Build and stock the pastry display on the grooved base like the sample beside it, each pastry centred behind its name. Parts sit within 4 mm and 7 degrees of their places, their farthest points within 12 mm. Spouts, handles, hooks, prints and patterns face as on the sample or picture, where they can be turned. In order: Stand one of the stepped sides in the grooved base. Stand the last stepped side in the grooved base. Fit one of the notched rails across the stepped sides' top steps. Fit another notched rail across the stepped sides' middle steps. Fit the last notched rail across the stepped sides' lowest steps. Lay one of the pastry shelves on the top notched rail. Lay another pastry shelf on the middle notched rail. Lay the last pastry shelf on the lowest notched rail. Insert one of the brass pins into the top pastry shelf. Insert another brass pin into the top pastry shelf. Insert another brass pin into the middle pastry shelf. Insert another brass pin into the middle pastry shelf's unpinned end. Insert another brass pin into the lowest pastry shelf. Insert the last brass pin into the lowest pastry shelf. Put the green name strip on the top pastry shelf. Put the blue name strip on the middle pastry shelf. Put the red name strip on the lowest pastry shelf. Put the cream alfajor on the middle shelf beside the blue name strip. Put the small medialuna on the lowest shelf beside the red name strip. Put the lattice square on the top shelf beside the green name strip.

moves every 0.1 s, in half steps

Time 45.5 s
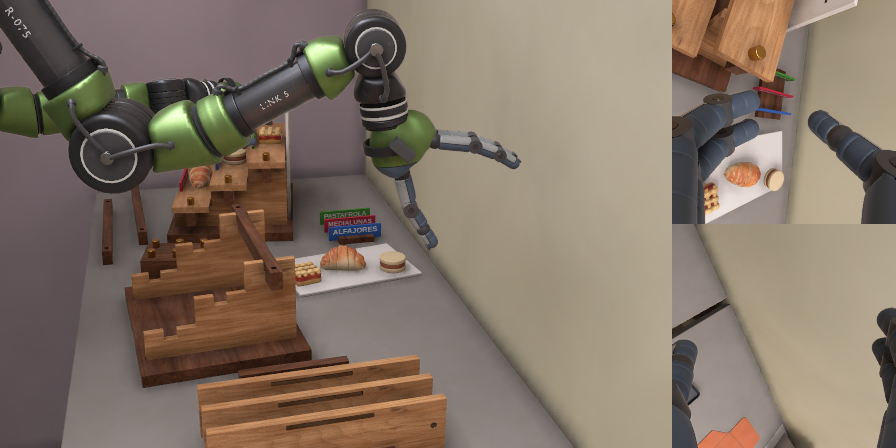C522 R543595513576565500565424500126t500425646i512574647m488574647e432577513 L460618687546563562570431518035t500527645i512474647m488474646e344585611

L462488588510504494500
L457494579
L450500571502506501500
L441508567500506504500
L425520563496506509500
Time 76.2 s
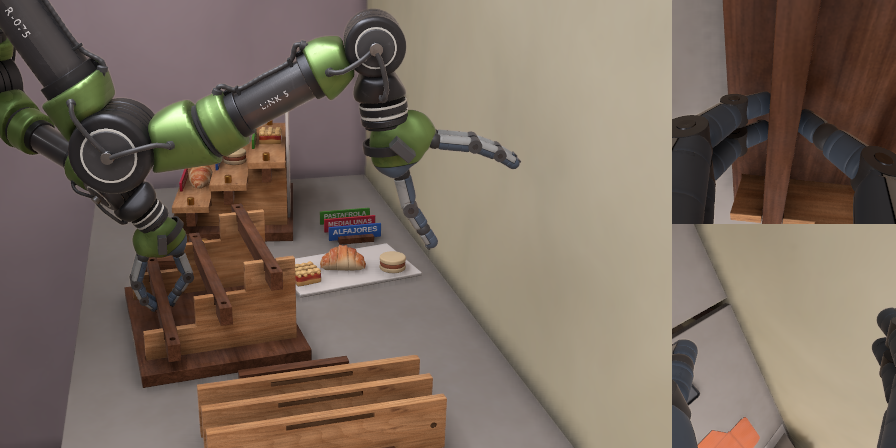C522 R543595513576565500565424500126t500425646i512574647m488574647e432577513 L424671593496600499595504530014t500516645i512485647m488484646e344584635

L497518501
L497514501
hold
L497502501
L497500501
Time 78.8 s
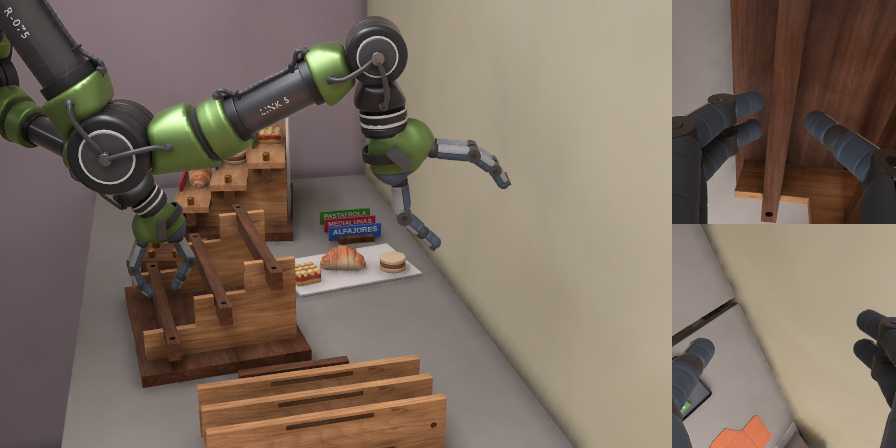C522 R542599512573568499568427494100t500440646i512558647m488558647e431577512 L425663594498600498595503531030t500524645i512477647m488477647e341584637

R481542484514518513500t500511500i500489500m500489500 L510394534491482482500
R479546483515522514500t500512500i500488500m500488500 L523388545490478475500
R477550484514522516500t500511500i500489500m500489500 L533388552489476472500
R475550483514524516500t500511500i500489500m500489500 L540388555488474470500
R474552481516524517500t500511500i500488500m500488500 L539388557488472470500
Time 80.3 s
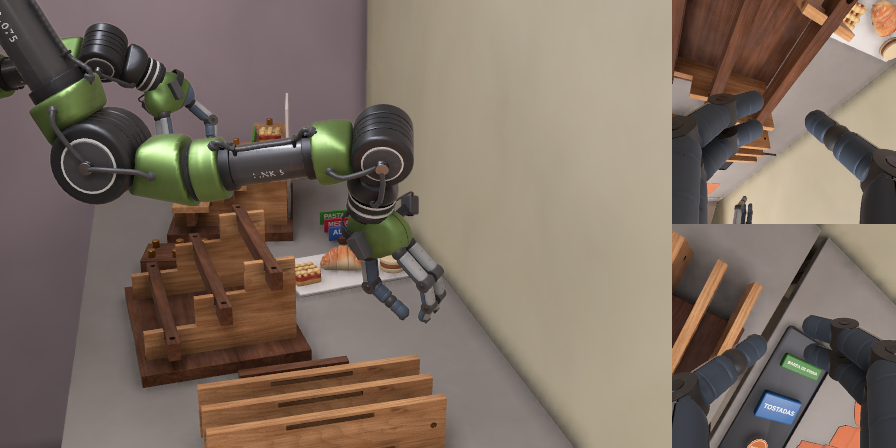C522 R525630501541591494570464438024t500480644i512521646m488521646e429578506 L441612617543589488570475567030t500524645i512477647m488477647e320576630

R466536488514524518500t500498501i500500501m500500501
R467536490514524518500
R467534490512524517500
R465534490512524517500i500502500m500502500
R465532490511524519500
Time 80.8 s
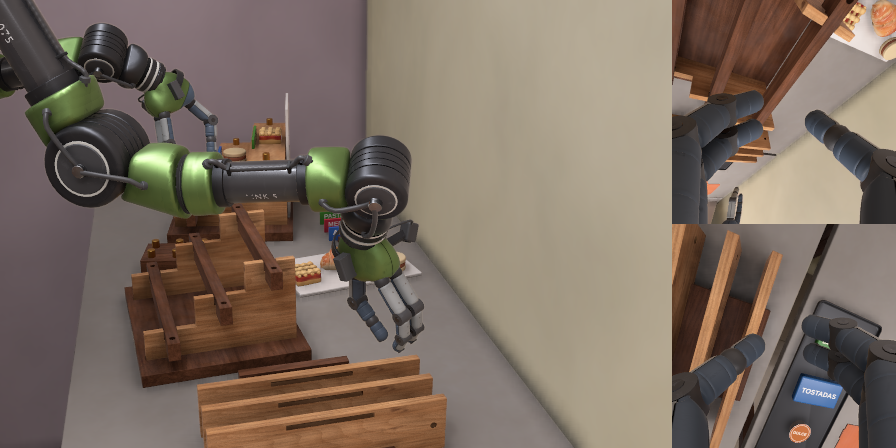C522 R518638499528596497561479424027t500477645i512521647m488521647e428578504 L441612617543589488570475567030t500524645i512477647m488477647e320576630

R462532491513524520500
R464530491513524520500
R463530493513524520500
R464528491511526519500
R463526493511526519500
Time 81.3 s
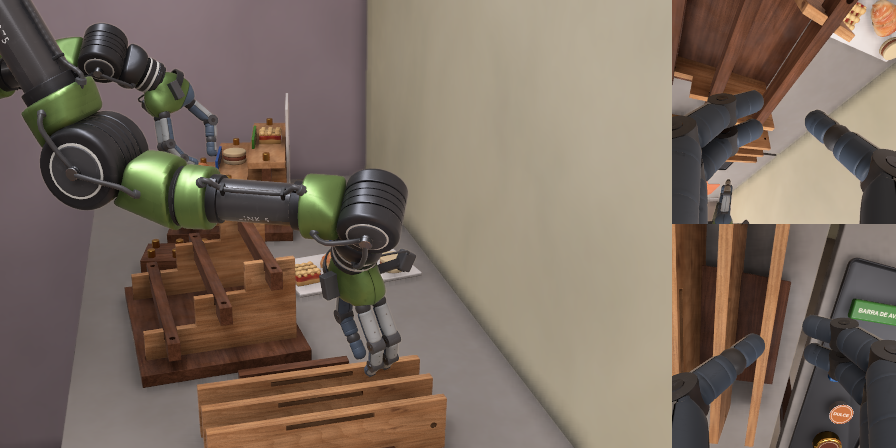C522 R510645497514599502548495412028t500477645i512522646m488522646e427578502 L441612617543589488570475567030t500524645i512477647m488477647e320576630

R463526493511524519500
R463524493511524519500
R463522493512522517500
R465520494510522516500
R469518496509518513500
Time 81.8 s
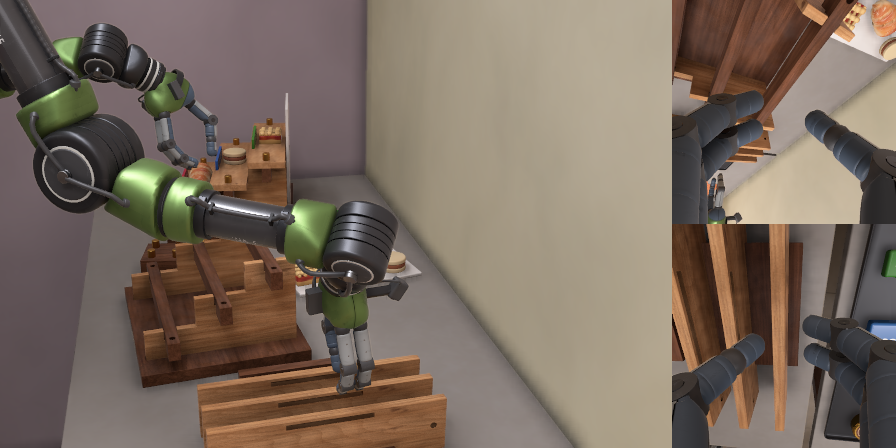C522 R502650496502600508532507405028t500477645i512522646m488522646e426578500 L441612617543589488570475567030t500524645i512477647m488477647e320576630

R474514498507516512500
R480510499505512509500
R486508497504508506500
R492504498503504504500
hold
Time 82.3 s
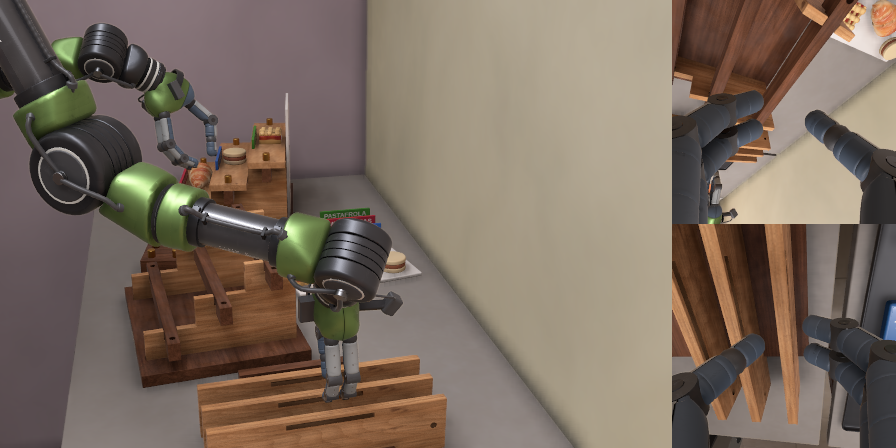C522 R499652496497599512525512404028t500477645i512522646m488522646e426579499 L441612617543589488570475567030t500524645i512477647m488477647e320576630

hold
R497498501
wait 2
R496512503
R496528505
R495546506
R495554506498500499500
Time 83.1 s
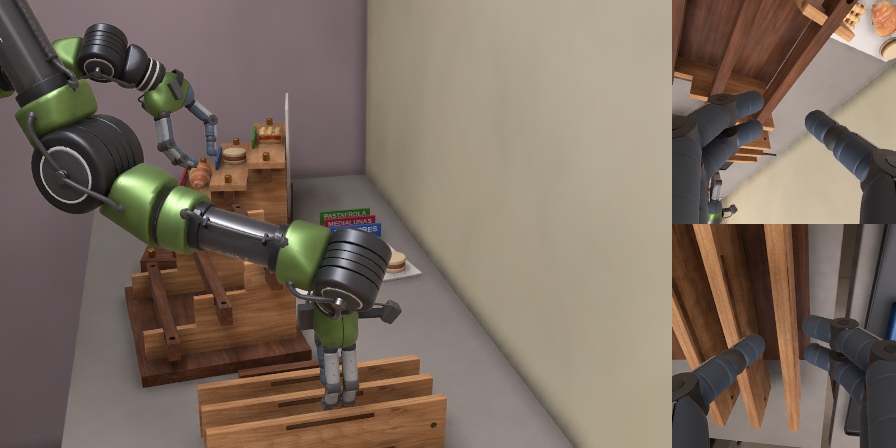C522 R499656496497599512525513404028t500477645i512522646m488522646e426578499 L441612617543589488570475567030t500524645i512477647m488477647e320576630

R495554506
R496550507
R497544505
R497536505
R496522503
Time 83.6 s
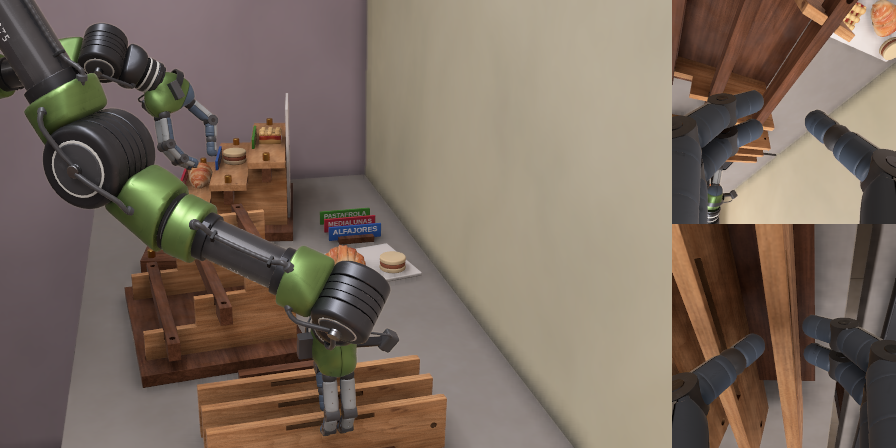C522 R499667497497599511525512404028t500477645i512522646m488522646e430576498 L441612617543589488570475567030t500524645i512477647m488477647e320576630

hold
R497502501
hold
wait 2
R500500500t500505500i500495500m500495500
R500502500
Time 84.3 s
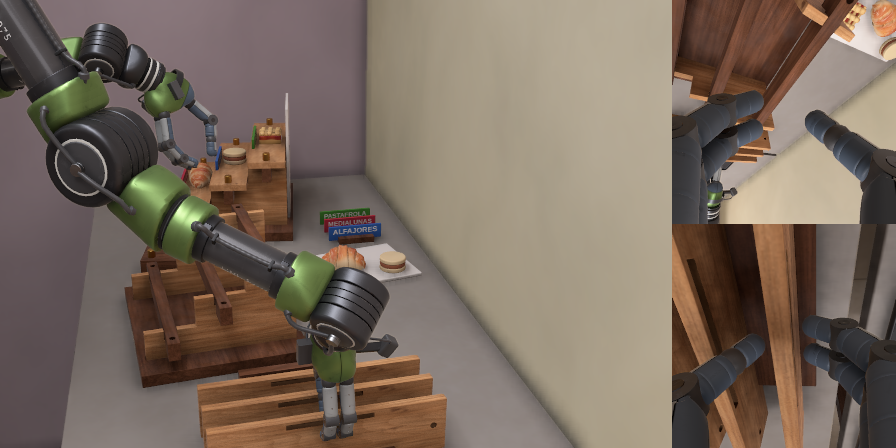C522 R498668498497599511525512404026t500478645i512521646m488521646e431576498 L441612617543589488570475567030t500524645i512477647m488477647e320576630

Rt500505500
Rt500505500i500495500m500495500
R497500501t500505500i500495500m500495500
Rt500505500i500495500m500495500
Rt500501500i500495500m500495500
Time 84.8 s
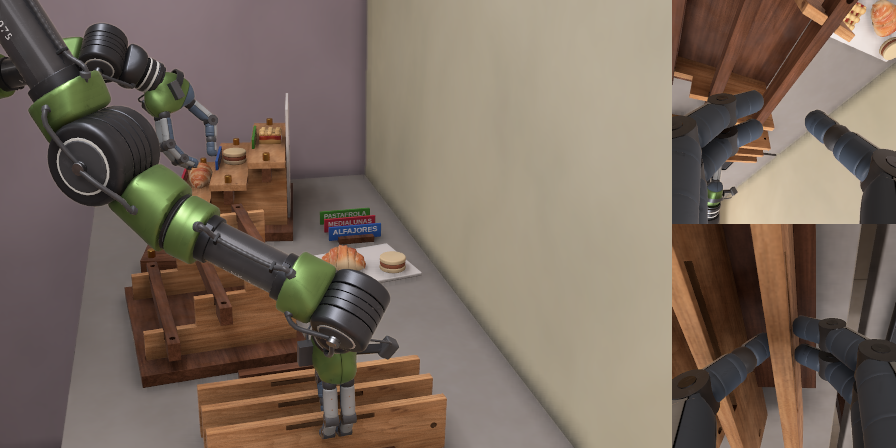C522 R499669498497599511525512404012t500485646i512514647m488514647e432575498 L441612617543589488570475567030t500524645i512477647m488477647e320576630

Rt500504498i500497499m500497499
Rt500513494i500491496m500491496
R498496499t500521489i500486493m500486493
R498484499t500522489i500484493m500484493
R497468501i500484493m500484493
R497452501
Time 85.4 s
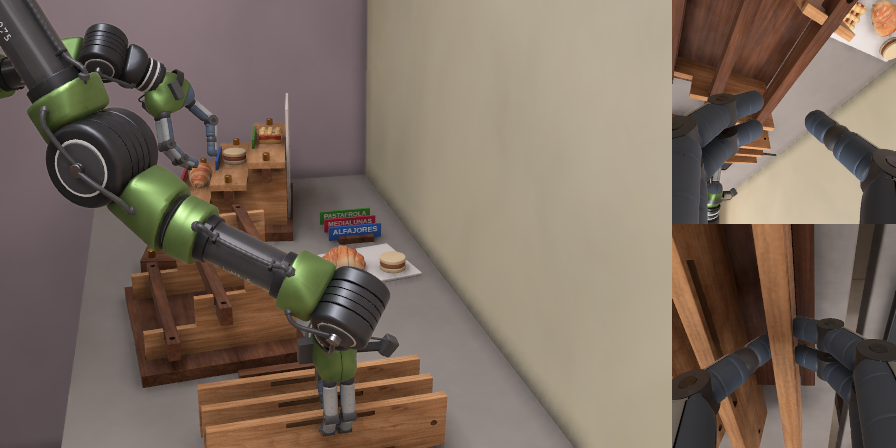C522 R499667497497599511525512404008t500487644i512513646m488513646e430576498 L441612617543589488570475567030t500524645i512477647m488477647e320576630

R496444503t500520491
R496442507494500495500
R495444511484498488500
R494444517474494481500
R494444522469488476500
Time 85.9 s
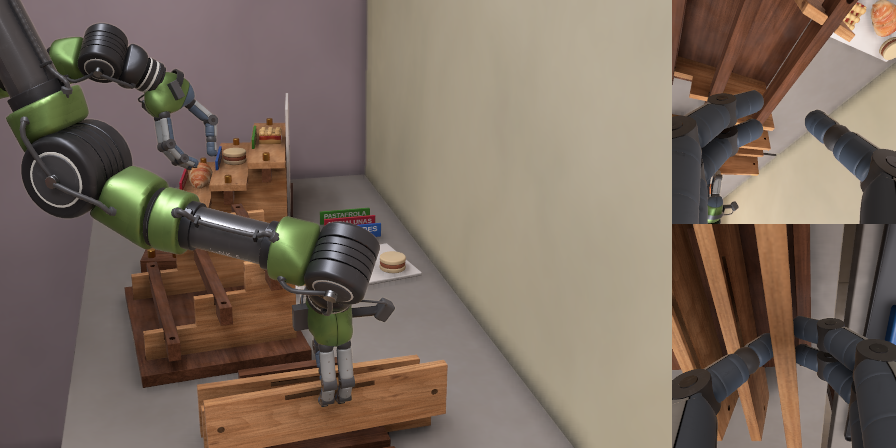C522 R498656499503600504526503404008t500488644i512513646m488513646e420581503 L441612617543589488570475567030t500524645i512477647m488477647e320576630

R491444527467484473500
R490446535467482473500
R484452546466478474500
R481458557468476475500
R473466569469472476500
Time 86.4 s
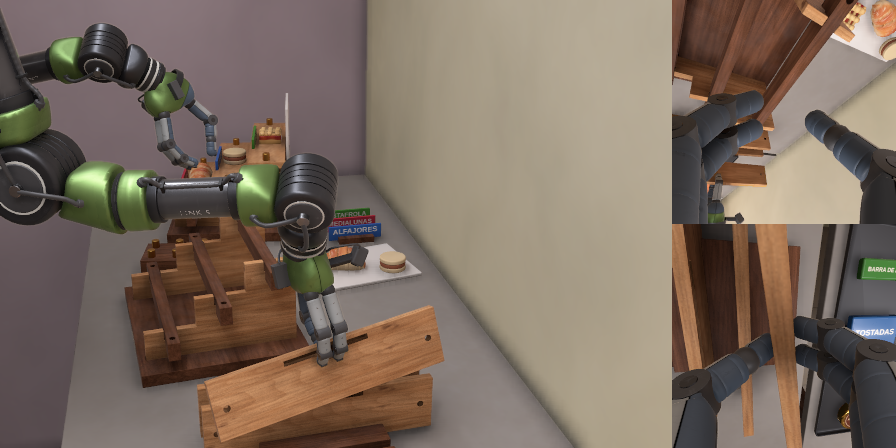C522 R497645506523596481537473411008t500488644i512513646m488513646e405586510 L441612617543589488570475567030t500524645i512477647m488477647e320576630

R466470579471470477500
R458472586471468477500
R453472593471468477500
R449470595473468478500t500518491i500483492m500483492
R447470594475466479500
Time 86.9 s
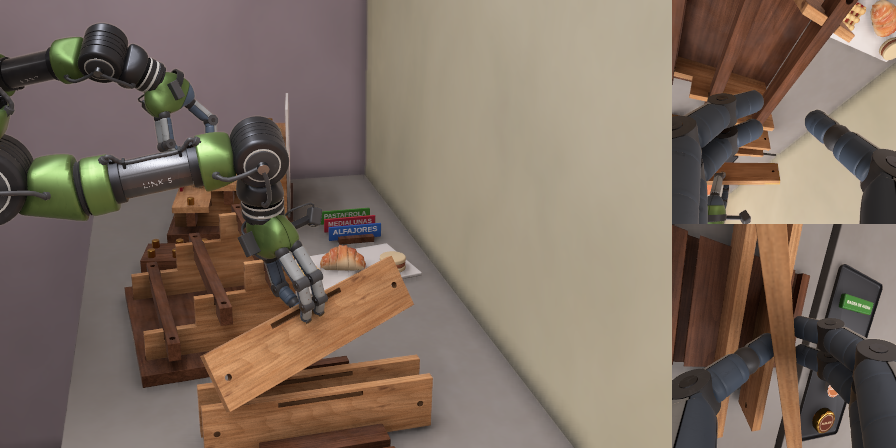C522 R489639524544584469549448430008t500488644i512513646m488513646e389588513 L441612617543589488570475567030t500524645i512477647m488477647e321577630

R450468594477466478500
R452468590477464478500
R457468588478464476500
R461470585478464476500
R464470583480464477500
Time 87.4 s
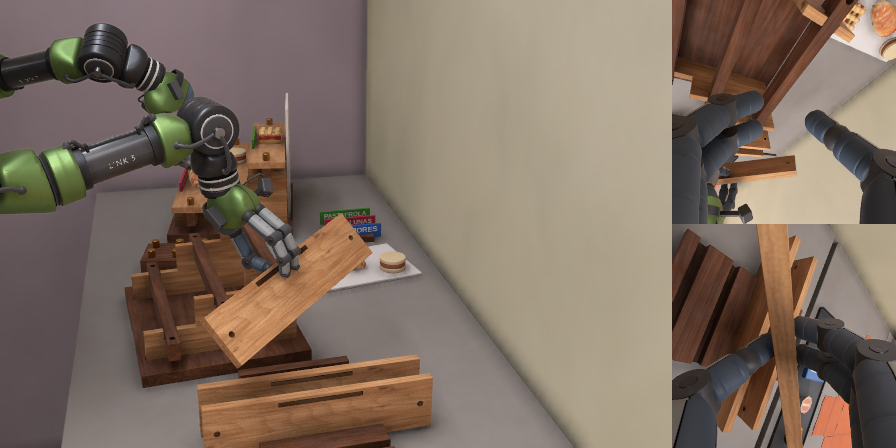C522 R481633542563571469554431451008t500488644i512513646m488513646e380588508 L441612617543589488570475567030t500524645i512477647m488477647e321577630

R464472578480464477500
R464476574481464475500
R463480571479464474500
R459486567481464475500
R454492562482464473500
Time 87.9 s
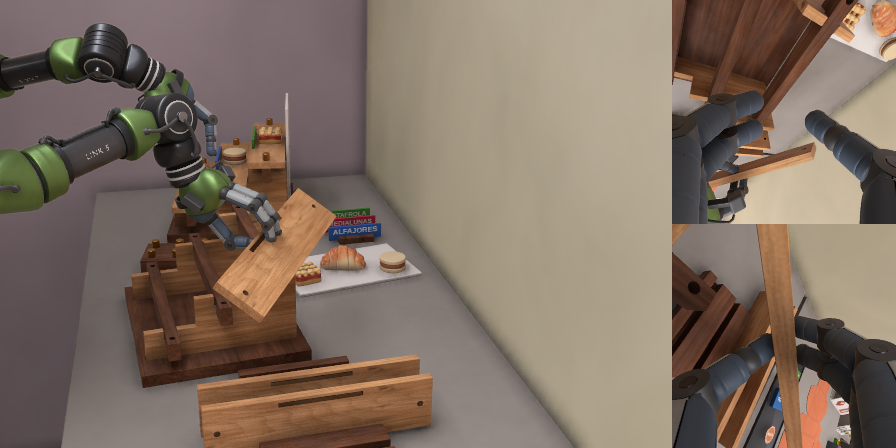C522 R473627560583552480549415480008t500488644i512513646m488513646e379587503 L441612617543589488570475567030t500524645i512477647m488477647e321577630

R450496556485462472500
R447500554486462473500
R443506552491462473500
R442512556493460474500
R442522565497460474500
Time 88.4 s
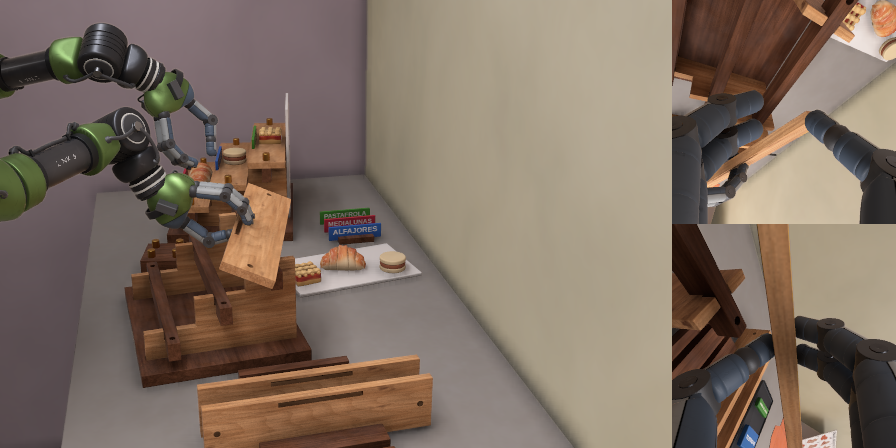C522 R462627573594533500533406500008t500488644i512513646m488513646e379586495 L441612617543589488570475567030t500524645i512477647m488477647e321577630

R444526579501458476500
R454532598503462479500t500517492i500482491m500482491
R468534611503468484500
R488536612505476489500
R504536597504484493500
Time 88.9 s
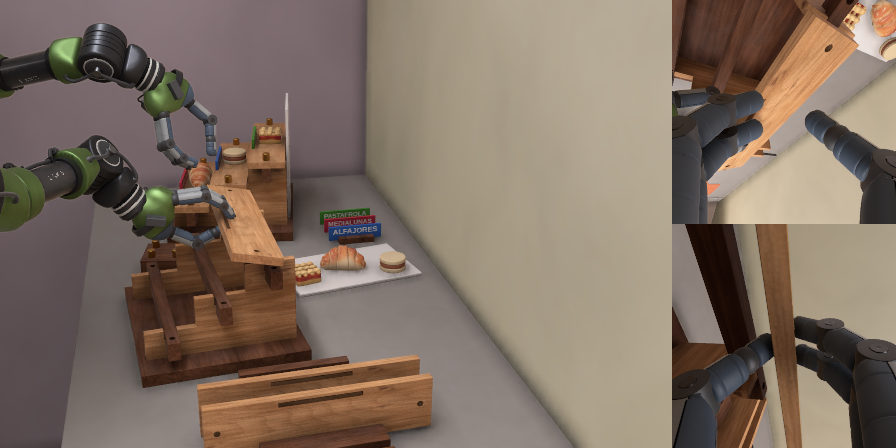C522 R454634594595519525518402505008t500488644i512513646m488513646e384587500 L441612617543589488570475567030t500524645i512477647m488477647e321577630

R516536568
R520532536
R514522511
hold
R501502498
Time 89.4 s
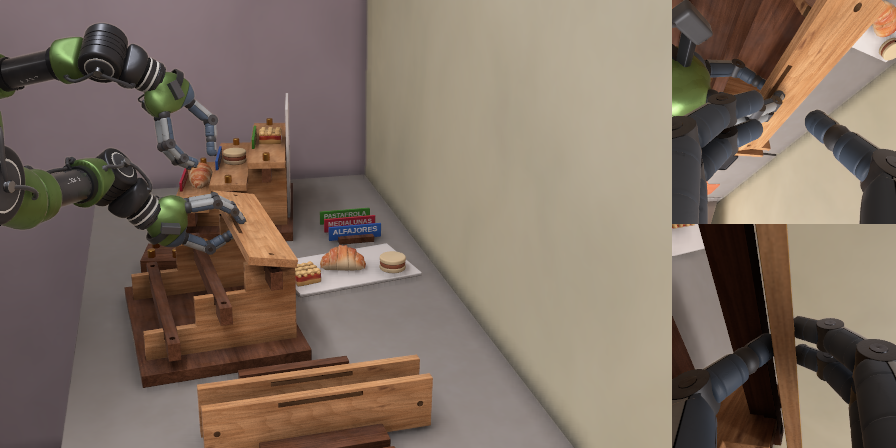C522 R457640603594517529517402505008t500488644i512513646m488513646e386588508 L441612617543589487570475567030t500524645i512477647m488477647e321577630

hold
hold
hold
hold
R501498498
hold
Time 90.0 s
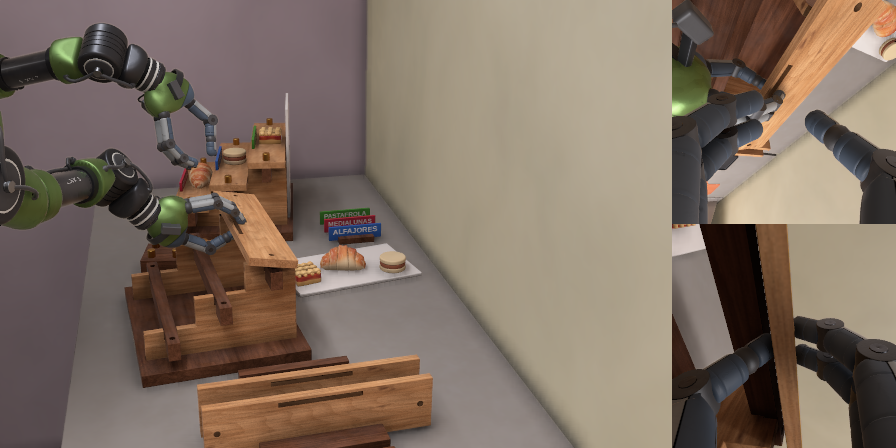C522 R457640603594518529517402505008t500488644i512513646m488513646e386588509 L441612617543589487570475567030t500524645i512477647m488477647e321577630

hold
R499500497
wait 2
R500500500502500496500
R500502500503498495500
R500504500504498491500
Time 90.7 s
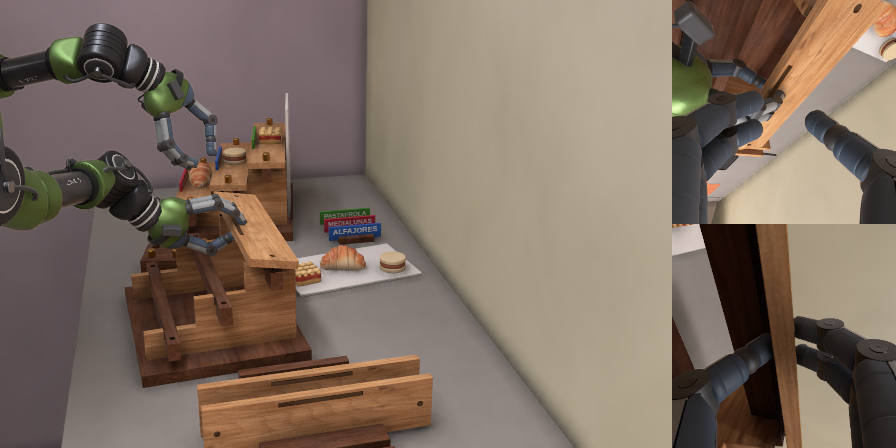C522 R457640603594516529516401505008t500488644i512513646m488513646e386588509 L441612617543589487570475567030t500524645i512477647m488477647e321577630

R500506500503500490500
R500506500503500490500
R500506500503500490500t500517493
R500506500503500490500
R500506500503500490500
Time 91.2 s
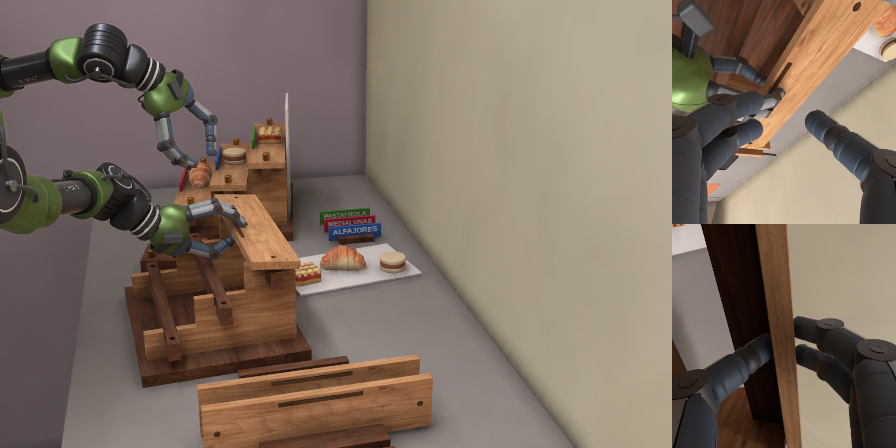C522 R458642603595510529509400503008t500487644i512513646m488513646e386588510 L441612617543589488570475567030t500524645i512477647m488477647e321577630

R500506500503500490500
R498506499503500490500
R498510499504500493500
R498512499503498495500
R500510500
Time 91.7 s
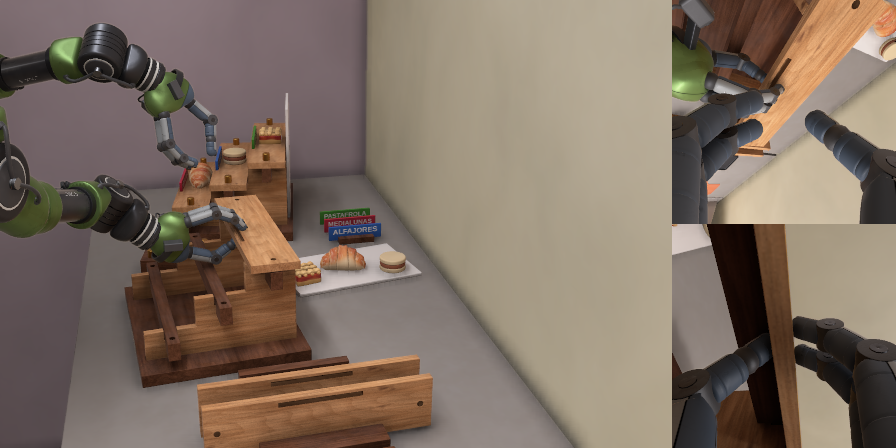C522 R458644604595503530503400501008t500487644i512512646m488512646e387588511 L441612617543589488570475567030t500524645i512477647m488477647e321577630

R500504500501500498500
hold
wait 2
R499504497t500508497i500490496m500490496
Rt500499500i500499500m500499500
Rt500498500i500501500m500501500
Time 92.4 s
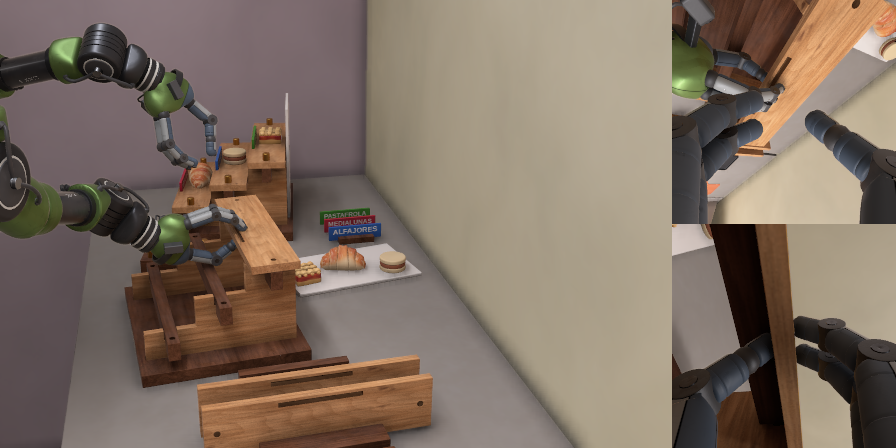C522 R458644604595502530502400500010t500487644i512514647m488514647e387588512 L441612617543589488570475567030t500524645i512477647m488477647e321577630

Rt500497500i500502500m500502500
R501502498t500496500i500503499m500503499
hold
Rt500497500
Rt500497500i500501500m500501500
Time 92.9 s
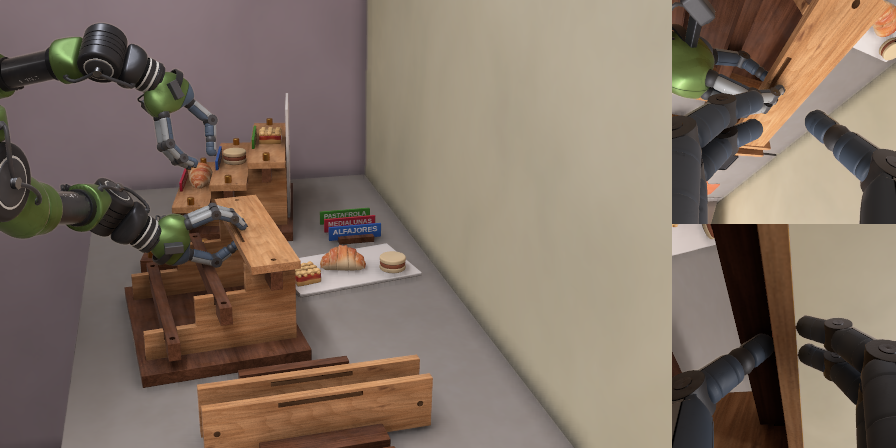C522 R458644604595502530502400501017t500484644i512518646m488518646e387588512 L441612617543589488570475567030t500524645i512477647m488477647e321577630

hold
Rt500497500
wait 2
R484500492t500497501
R465498485
R443496475501502503500t500497501
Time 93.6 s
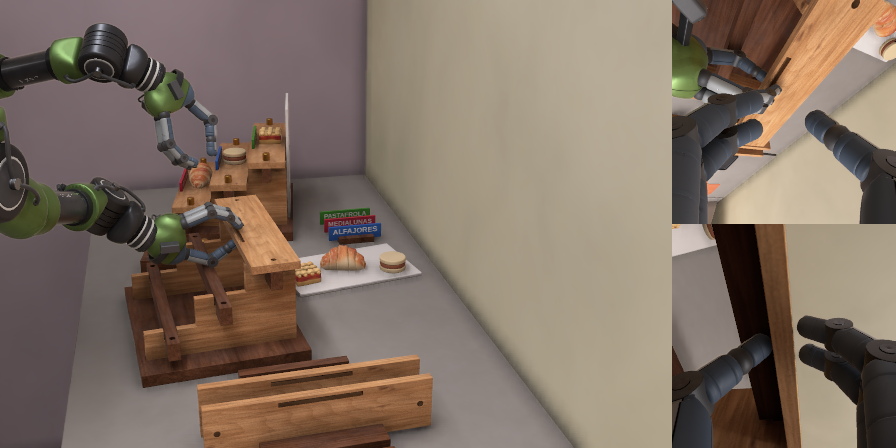C522 R455644603595502530502400501019t500482645i512518646m488518646e386588511 L441612617543589487570475567030t500524645i512477647m488477647e321577630

R433492460502506505500
R448486443506514514500
R474480430509524522500
R500478418513530528500i500501500
R514478411513532533500m500501500
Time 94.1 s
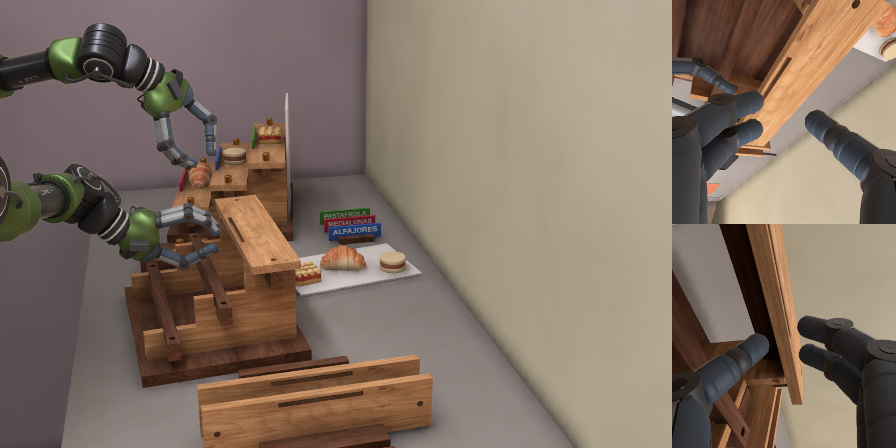C522 R448641589597514517516401494021t500480645i512518646m488518646e385587500 L441612617543589487570475567030t500524645i512477647m488477647e321577630

R522478409515532534500i500501501m500501501
R524478409515532534500
R527482413513532533500
R529486418513532533500
R531492424513532533500
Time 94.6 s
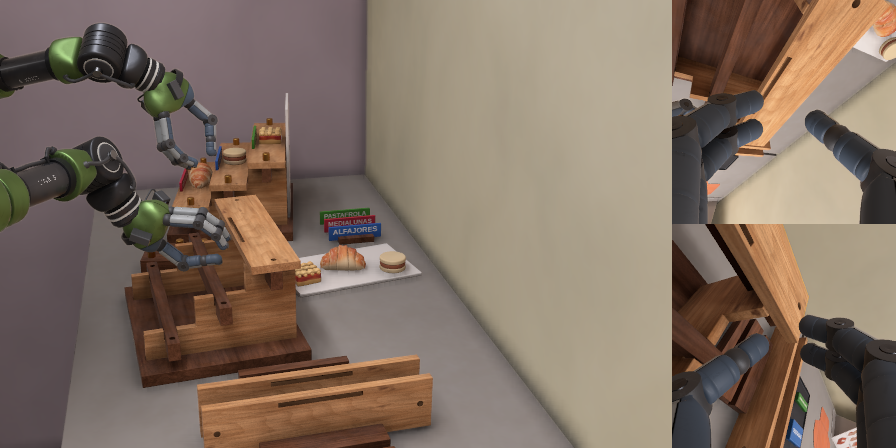C522 R453638570592538497537410478022t500480645i512519647m488519647e379585489 L441612617543589488570475567030t500524645i512477647m488477647e321577630

R533496427514534531500
R535502433514534531500
R540506437514534531500 L500500500
R542510441514532531500
R543512443516532532500
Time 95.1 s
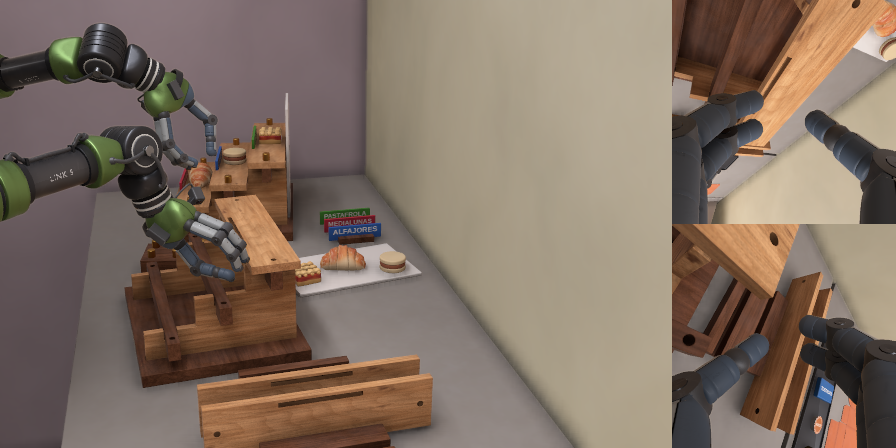C522 R461639556578560481549423458022t500480645i512519647m488519647e371584492 L441612617543589488570475567030t500524645i512477647m488477647e321577630

R545514444517532533500
R549516446518532531500
R549518446518530531500
R550518447521530530500
R551518445523530531500
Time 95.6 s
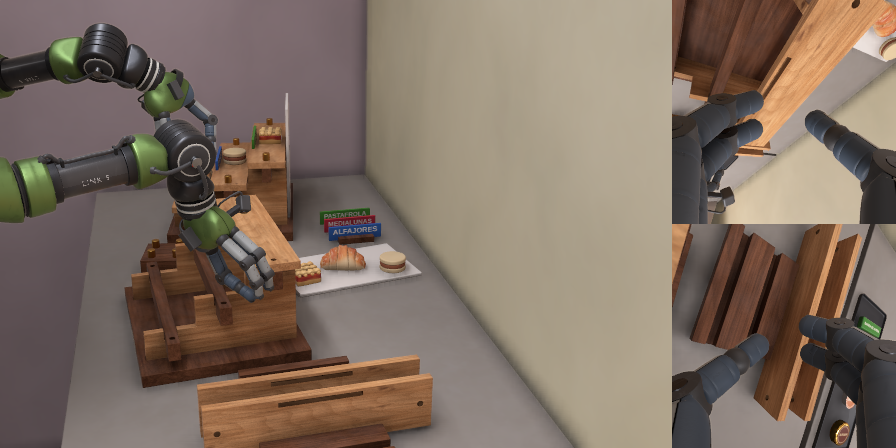C522 R471644544556579476553443437022t500480645i512519647m488519647e373586504 L441612617543589488570475567030t500524645i512477647m488477647e321577630

R552518443524530529500
R551516440525528530500
R551516440525526530500
R550516438525526530500
R550516438525526530500
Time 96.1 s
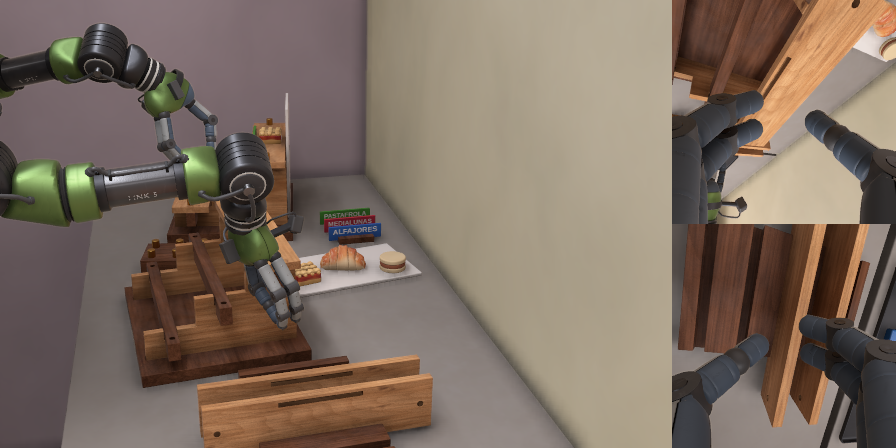C522 R481648532532593484548469418022t500480645i512519647m488519647e385588512 L441612617543589488570475567030t500524645i512477647m488477647e321577630

R548516434527526531500
R549514432528524529500
R548514430528524529500
R546512429528524529500
R541510429527526531500
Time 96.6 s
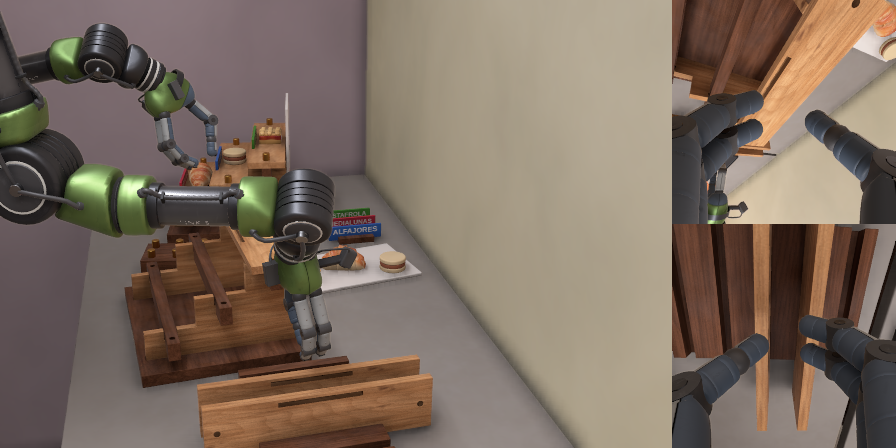C522 R491651518509600500536497407022t500480645i512519647m488519647e405586511 L441612617543589488570475567030t500524645i512477647m488477647e321577630

R538514432526524528500
R526536451521520521500
R513562473514512513500
R501572494
R496564503
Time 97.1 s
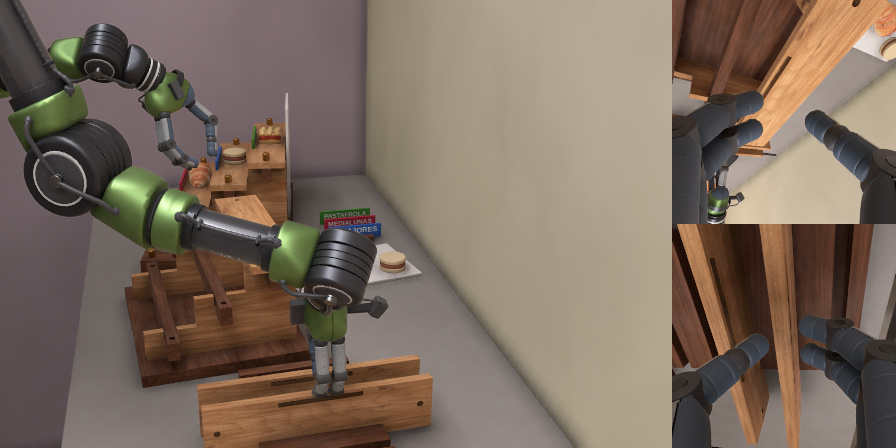C522 R496662510497599513525513404022t500480645i512519647m488519647e421581504 L441612617543589488570475567030t500524645i512477647m488477647e320576630

R496552507
R497540505
R498526504
hold
hold
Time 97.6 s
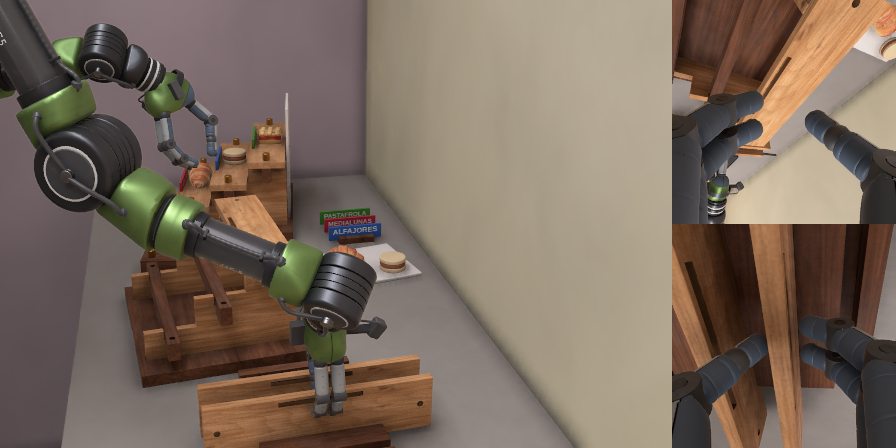C522 R495669511497599512525513404022t500480645i512519647m488519647e425580504 L441612617543589488570475567030t500524645i512477647m488477647e320576630

hold
R497498501500502500500
hold
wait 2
R497500501t500504501i500494500m500494500
R496502503498500499500
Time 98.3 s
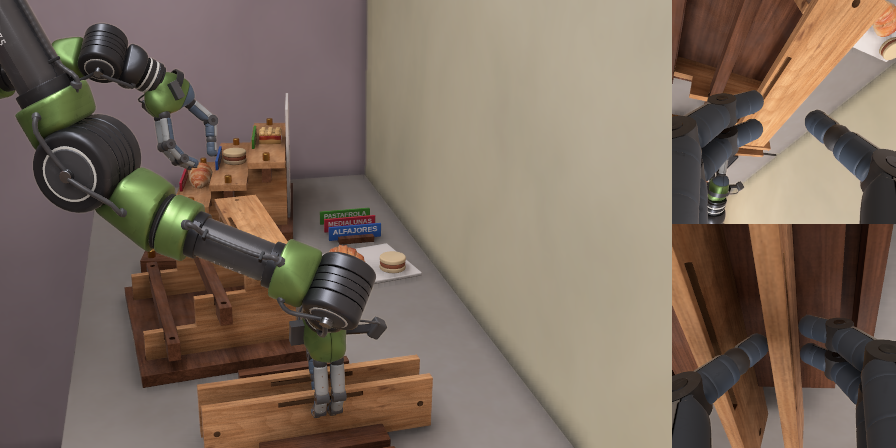C522 R495669511497599512524513404020t500481645i512518647m488518647e425580504 L441612617543589488570475567030t500524645i512477647m488477647e320577630

Rt500505500i500494499m500494499
Rt500506500i500494500m500494500
Rt500503500i500494500m500497500
Rt500505498i500497499m500497499
Rt500513493i500491495m500490495
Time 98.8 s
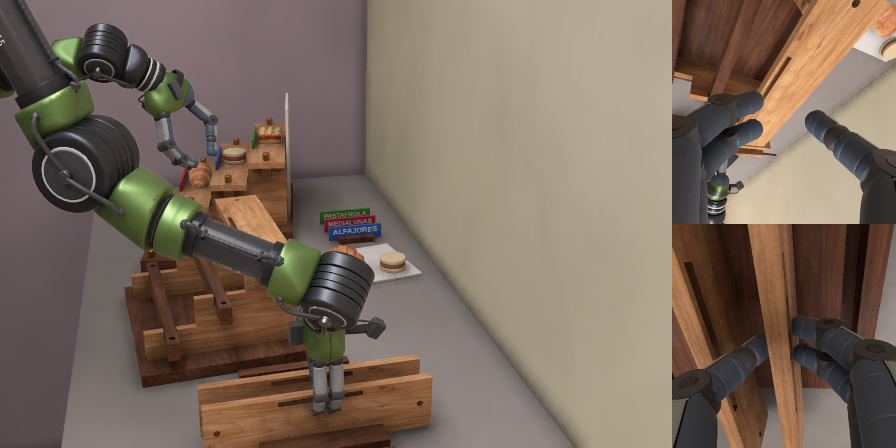C522 R495669511497599511524512404011t500485646i512513647m488513647e424580504 L441612617543589488570475567030t500524645i512477647m488477647e320576630

R497498501t500520489i500485492m500484492
R497484501t500521489i500483492m500483492
R497468501i500483492m500483492
R497452501
R497446501
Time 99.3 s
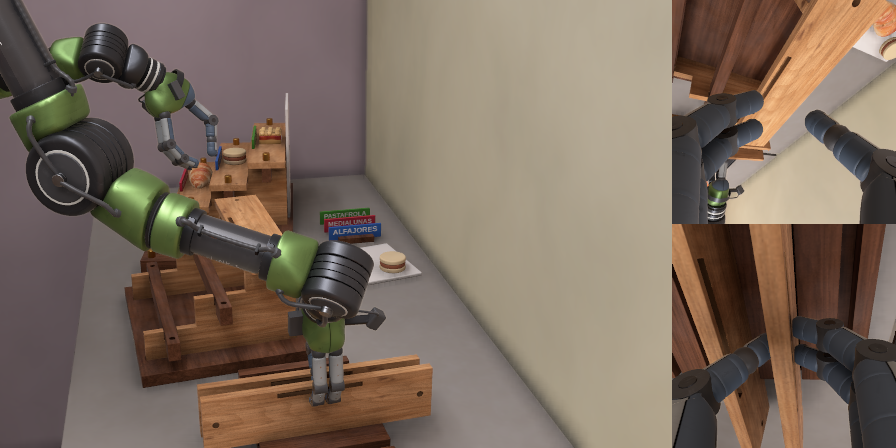C522 R495664511497599511524512404008t500487644i512512646m488513646e422581505 L441612617543589488570475567030t500524645i512477647m488477647e320576630

R497442505493500496500
R495442511484498492500
R491436518475496483500
R489432523468492478500
R482432533468484475500
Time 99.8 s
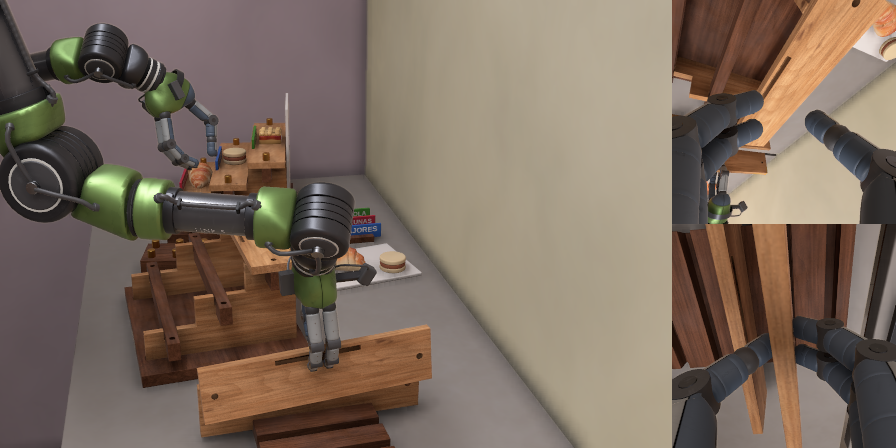C522 R494651514507600496527495404008t500487644i512513646m488513646e412585509 L441612617543589488570475567030t500524645i512477647m488477647e320577630

R477436542469478476500
R470446552471472477500
R464456560473470478500t500519491i500482492m500482492
R455466569472470480500
R449472573472470480500
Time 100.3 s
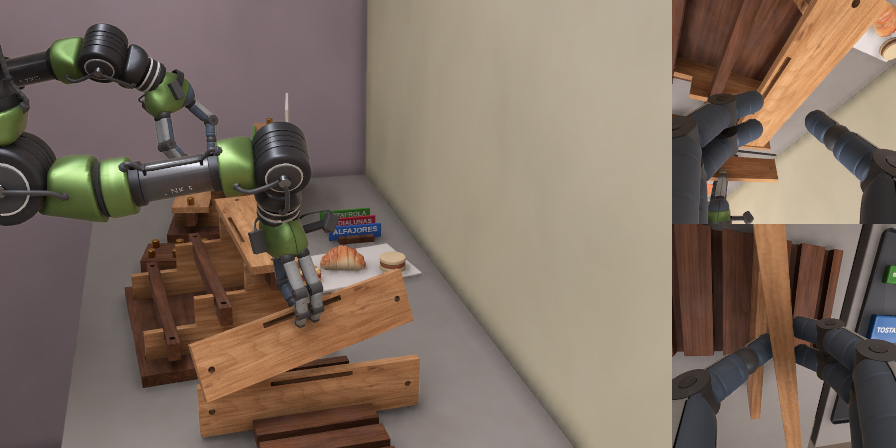C522 R488641526525594478543469415008t500487644i512513646m488513646e397587513 L441612617543589488570475567030t500524645i512477647m488477647e321577630

R443474575471470477500
R441474571475470474500
R441472567476470471500
R444472560479470470500
R449470555481470471500
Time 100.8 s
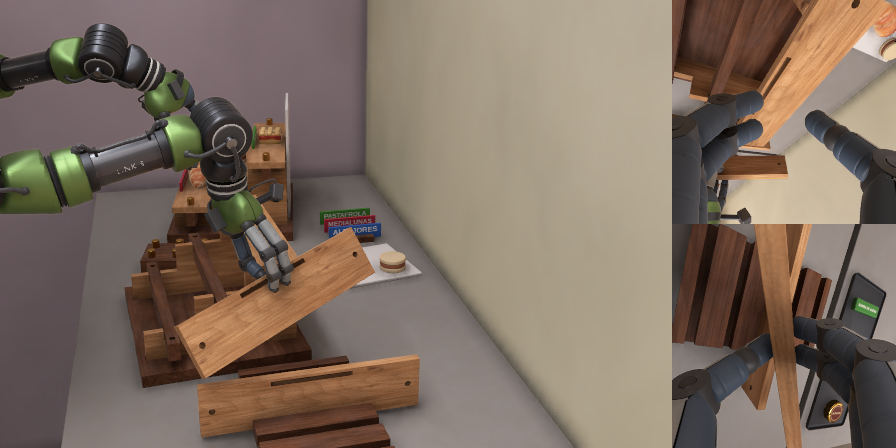C522 R477636540549582470551445434008t500487644i512513646m488513646e382588510 L441612617543589488570475567030t500524645i512477647m488477647e321577630

R454466549484468470500
R460464545485466471500
R466466543487466472500
R473468542485464475500
R474472543485464477500
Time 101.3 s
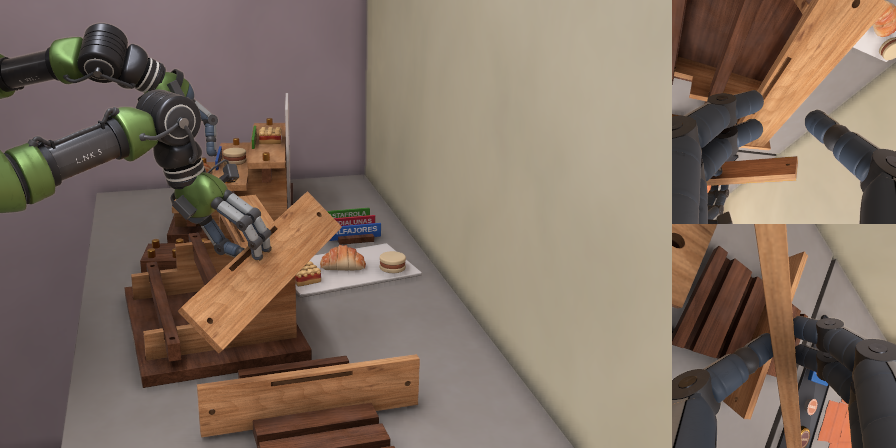C522 R470628550571566476552428454008t500487644i512513646m488513646e373586501 L441612617543589488570475567030t500524645i512477647m488477647e321577630

R476478544482464478500t500518492
R475484546480464477500
R475490548479464479500
R470496552477464478500
R464504556477466478500
